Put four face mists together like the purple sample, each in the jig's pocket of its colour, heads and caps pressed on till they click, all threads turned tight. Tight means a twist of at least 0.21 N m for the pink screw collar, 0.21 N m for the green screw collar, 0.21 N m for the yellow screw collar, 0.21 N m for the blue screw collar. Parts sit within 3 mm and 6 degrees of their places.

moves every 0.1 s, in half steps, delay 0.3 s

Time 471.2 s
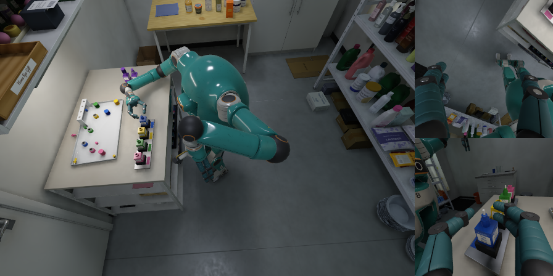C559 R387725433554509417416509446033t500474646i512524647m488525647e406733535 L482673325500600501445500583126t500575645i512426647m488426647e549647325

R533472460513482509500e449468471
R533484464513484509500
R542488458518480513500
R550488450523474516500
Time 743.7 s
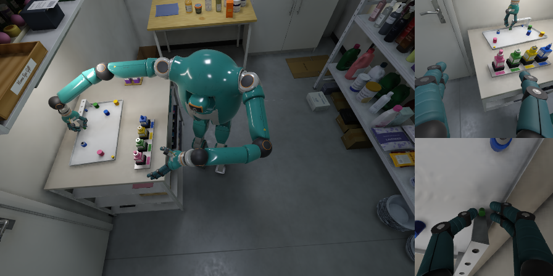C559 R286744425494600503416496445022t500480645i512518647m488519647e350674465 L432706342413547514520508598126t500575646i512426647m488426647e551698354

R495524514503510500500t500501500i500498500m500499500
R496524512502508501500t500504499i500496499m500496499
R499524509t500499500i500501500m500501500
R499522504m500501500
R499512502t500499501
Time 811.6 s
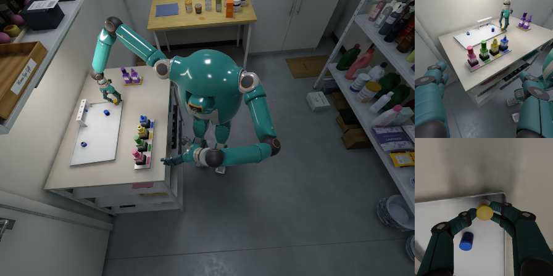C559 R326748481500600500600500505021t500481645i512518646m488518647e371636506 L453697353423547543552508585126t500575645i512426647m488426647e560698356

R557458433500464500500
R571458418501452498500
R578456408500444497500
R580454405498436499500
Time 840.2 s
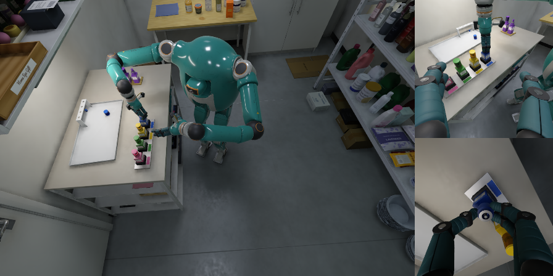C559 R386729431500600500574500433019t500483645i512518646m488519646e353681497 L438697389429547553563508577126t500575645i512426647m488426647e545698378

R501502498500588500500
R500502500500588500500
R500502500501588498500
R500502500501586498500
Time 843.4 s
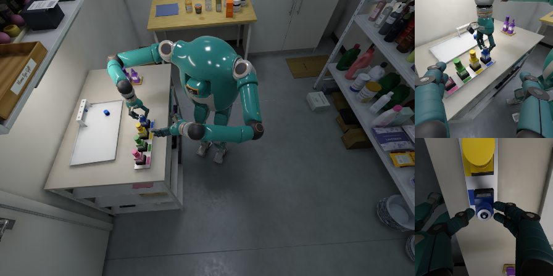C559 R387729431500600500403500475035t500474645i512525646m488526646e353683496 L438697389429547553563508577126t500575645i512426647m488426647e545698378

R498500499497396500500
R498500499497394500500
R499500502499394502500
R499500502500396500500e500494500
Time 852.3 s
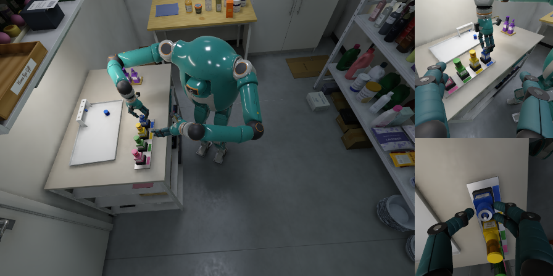C559 R386730431501600500600499507035t500474646i512525646m488525646e353683497 L438697389429547553563508577126t500575645i512426647m488426647e545698378

R501500498498396499500
R501500498498396499500
R500500500499394502500
R500500500499394502500
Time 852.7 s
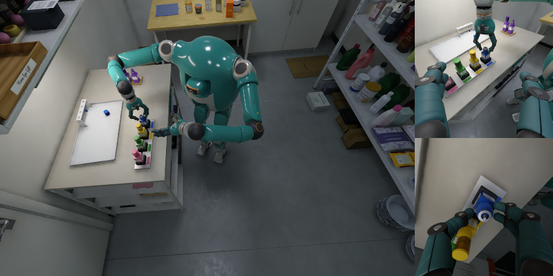C559 R386730431500600500565500576035t500474646i512525646m488525646e353684496 L438697389429547553563508577126t500575645i512426647m488426647e545698378

R501500498497394500500e498492503
R503500500498402499500
R502498501500438500500
hold
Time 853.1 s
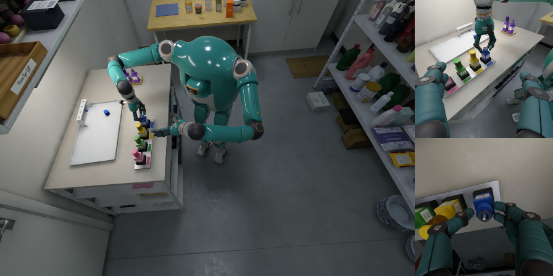C559 R387730430500600500482500598035t500474646i512525646m488525646e353683496 L438697389429547553563508577126t500575645i512426647m488426647e545698378

hold
hold
R499502502500500500500
R499502502500502500500t500504500i500496500m500496500
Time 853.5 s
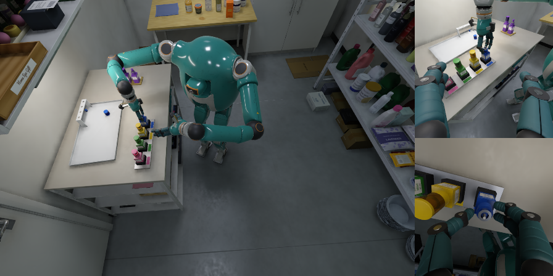C559 R387730431500600500464500593035t500474646i512525646m488525646e353683496 L438697389429547553563508577126t500575645i512426647m488426647e545698378

R500500500500516500500t500505500m500495500
R500500500500532500500t500505500i500496500
R498500499500552500500t500505500i500496500m500495500
R498500499500568500500t500505500i500496500m500495500
R498500499503588500500t500500499i500496500m500499500
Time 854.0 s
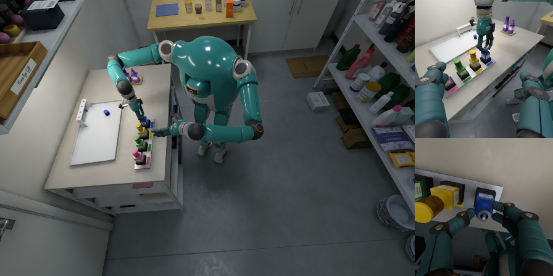C559 R387730431500600500476500597027t500478646i512522646m488521646e353683496 L438697389429547553563508577126t500575645i512426647m488426647e545698378

R500500500503604500500t500507497i500496499m500495498
R500500500500610500500t500520491i500488495m500485494
R499500502500610500500t500530485i500479491m500476490
R499500502501610498500t500531483i500477490m500474489
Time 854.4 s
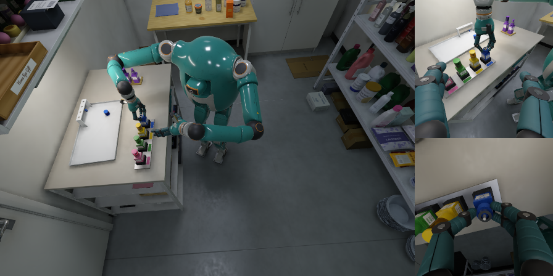C559 R386730431500600500538500592023t500480645i512519647m488520647e353683496 L438697389429547553563508577126t500575645i512426647m488426647e545698378

R499500502501614498500m500474488
R500500500503612500500i500477490
R500500500503612500500
R500500500502612501500m500473488
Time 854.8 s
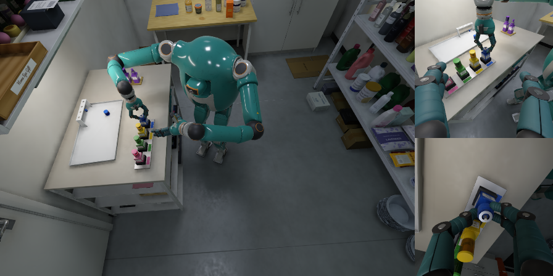C559 R386730431500600500597500523019t500483644i512518646m488519646e353684497 L438697389429547553563508577126t500575645i512426647m488426647e545698378

R500500503500610500500e499492504
R500500503501610498500
R500498500501612498500
R501500498503612500500
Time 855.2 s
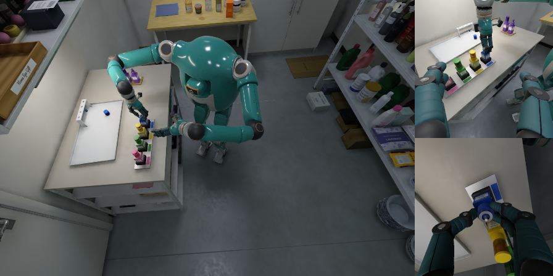C559 R386730431500600500588500453019t500483644i512518646m488519646e353683497 L438697389429547553563508577126t500575645i512426647m488426647e545698378

R502500501502612501500
R502500501500612500500
R502500501501614498500
R500500500501612498500
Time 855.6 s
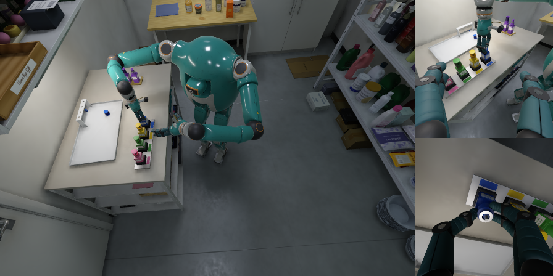C559 R386730431500600500524500403019t500483644i512518646m488519646e353683497 L438697389429547553563508577126t500575645i512426647m488426647e545698378

R501500498503612500500
R501500498503610500500
R501500498500612500500
R500500500500612500500e499494502
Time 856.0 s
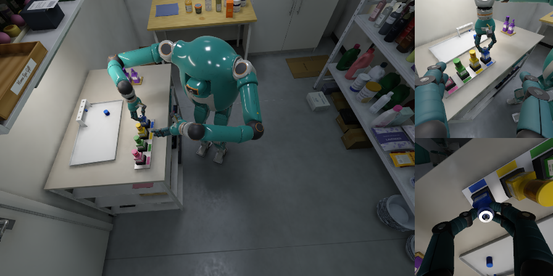C559 R387730431500600500435500424019t500483644i512518646m488519646e353684496 L438697389429547553563508577126t500575645i512426647m488426647e545698378

R500500500503612500500
R501500498503612500500t500529485i500476489
R501500498500612500500
R500500500500612500500
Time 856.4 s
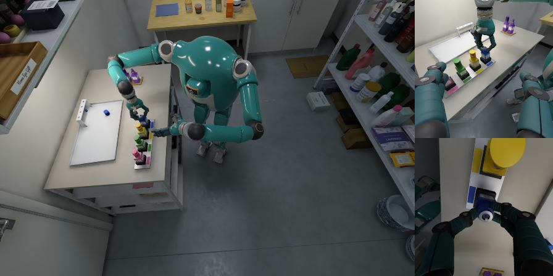C559 R387730431500600500400500497019t500483644i512518646m488519646e353684496 L438697389429547553563508577126t500575645i512426647m488426647e545698378

R498500499501604498500
R498500499501566498500
hold
hold
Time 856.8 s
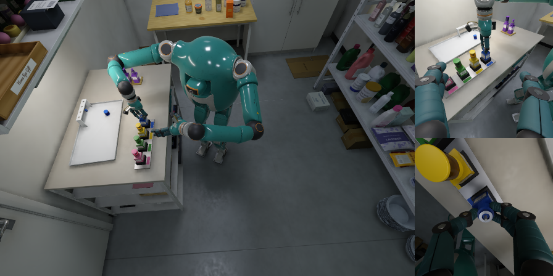C559 R387731431500600500422500563019t500483644i512518646m488519646e353684496 L438697389429547553563508577126t500575645i512426647m488426647e545698378

R500498500500500500500
hold
Rt500522490i500481493m500479492
R502500501500492500500t500508497i500493498m500493498
R502500501499482502500t500499500i500501500m500501500
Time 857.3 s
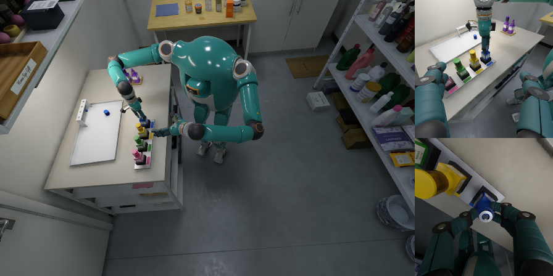C559 R387730431500600500429500571019t500483644i512518646m488519646e353684496 L438697389429547553563508577126t500575645i512426647m488426647e545698378

R500500500499462502500t500498500i500502500m500502500
R500500500500442500500t500498500i500503500m500503500
R500500500500420500500t500497500i500504500m500504500
R500500500498406499500t500495500i500504500m500504500
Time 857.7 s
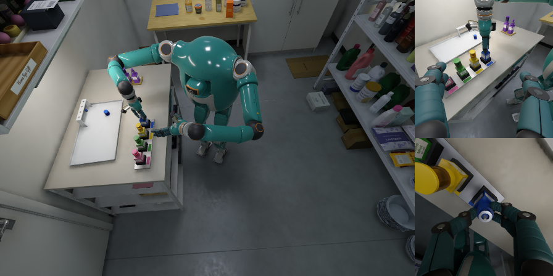C559 R387730431500600500419500559024t500480645i512520646m488521647e353684496 L438697389429547553563508577126t500575645i512426647m488426647e545698378

R502500501498398499500t500495500
R500500503499396502500i500502500
R499500502499396502500
R499500502498396499500i500501500e499492504
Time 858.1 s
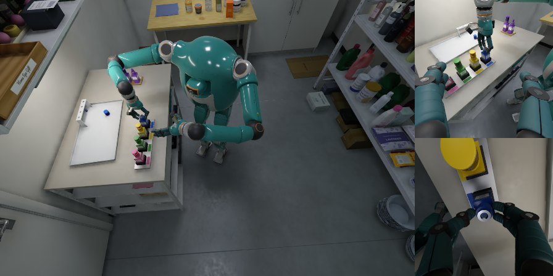C559 R387730431500600500401500487034t500474645i512524646m488525647e353684496 L438697389429547553563508577126t500575645i512426647m488426647e545698378

R499500502498396499500t500500501
R499500502499398502500
R500500500499396502500
R498500499500396500500
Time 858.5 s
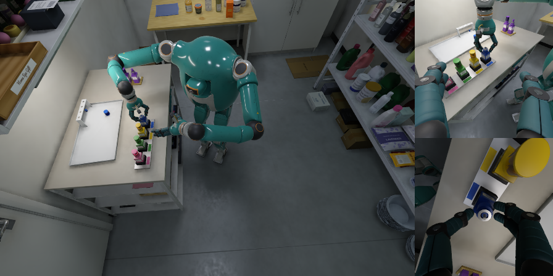C559 R387730431500600500432500427035t500473645i512525646m488526647e353683497 L438697389429547553563508577126t500575645i512426647m488426647e545698378

R498500499498398499500
R500500500498396499500
R499500502499396502500
R498500499499398502500
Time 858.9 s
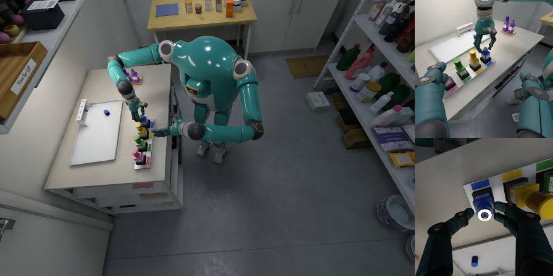C559 R386731431500600500502500400035t500474646i512525646m488526647e353684497 L438697389429547553563508577126t500575645i512426647m488426647e545698378

R498500499499398502500
R498500499498396499500
R500500500498396499500
R500500500499398502500e500494500
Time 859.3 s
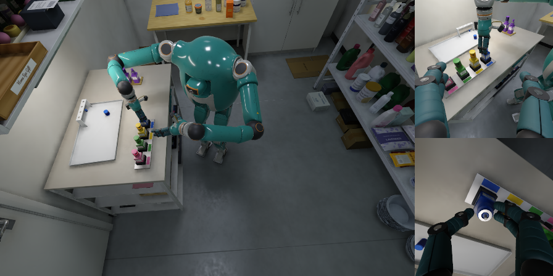C559 R386730431500600500572500430035t500474646i512525646m488526647e353684497 L438697389429547553563508577126t500575645i512426647m488426647e545698378

R500500500499396502500
R500500497499396502500
R501502498500396500500
R501500498498396499500
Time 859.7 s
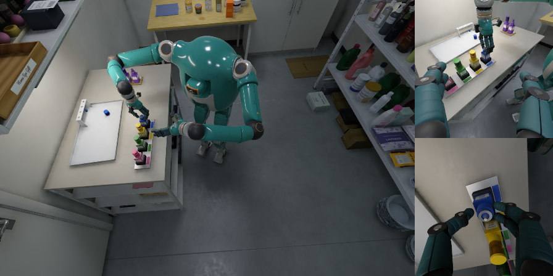C559 R386730431500600500599500511035t500474646i512525646m488526647e353683497 L438697389429547553563508577126t500575645i512426647m488426647e545698378

R501498498497398500500
R500500500499398502500
R500500500499396502500
R501500498500404500500
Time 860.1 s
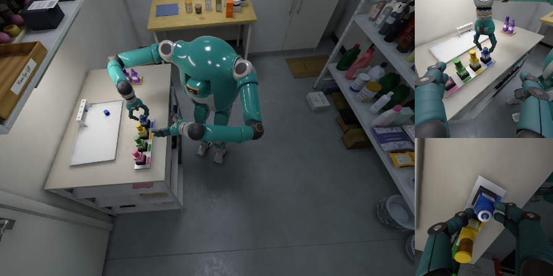C559 R386730431500600500570500571035t500474646i512525646m488526647e353684496 L438697389429547553563508577126t500575645i512426647m488426647e545698378

R501500498500440500500
R500500500500478500500
hold
hold
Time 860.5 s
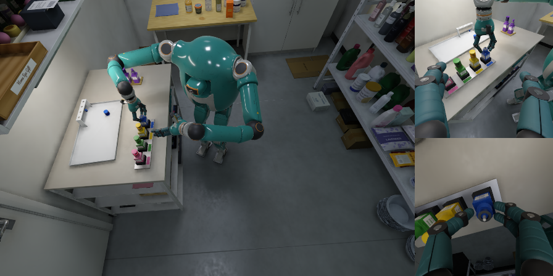C559 R386731431500600500514500599035t500474646i512525646m488526647e353684496 L438697389429547553563508577126t500575645i512426647m488426647e545698378

R500498500500516500500t500505500i500496500m500496500
R500496500500534500500t500506500i500495500m500495500
R500496500500552500500t500506500m500495500
R500498500500568500500t500506500i500495500m500495500
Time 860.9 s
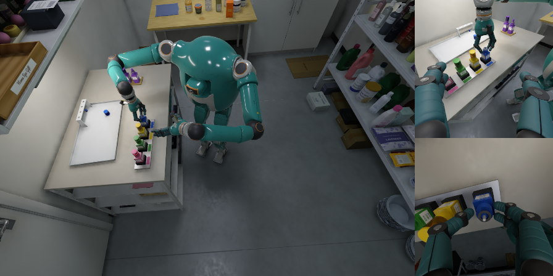C559 R386730431500600500520500598031t500476646i512524646m488524647e353684496 L438697389429547553563508577126t500575645i512426647m488426647e545698378

R499500502500582500500t500501500i500495500m500495500e498494503
R499500502501592498500t500507498i500496499m500495499
R500500500501594498500t500519491i500488495m500486494
R498500499501596498500t500530484i500480491m500478490
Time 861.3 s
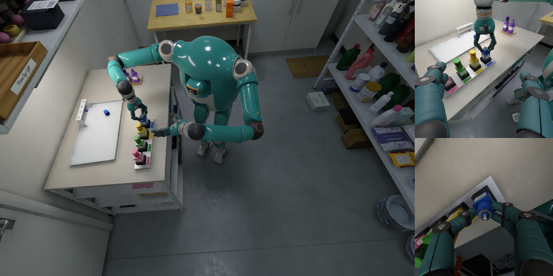C559 R386730431500600500561500579023t500480646i512520647m488520647e353683496 L438697389429547553563508577126t500575645i512426647m488426647e545698378

R500500500502596501500t500532482i500477490m500475489
R502500501502598501500i500476490m500474489
R502500501501596498500
R499500502501598498500
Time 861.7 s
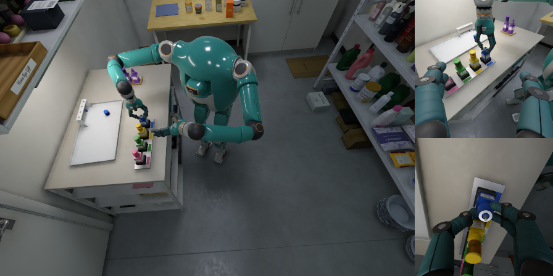C559 R386730431500600500599500510019t500483645i512518646m488519646e353683496 L438697389429547553563508577126t500575645i512426647m488426647e545698377

R499500502500598500500
R500500500500592500500
R500500500501572498500
R500500500501550498500
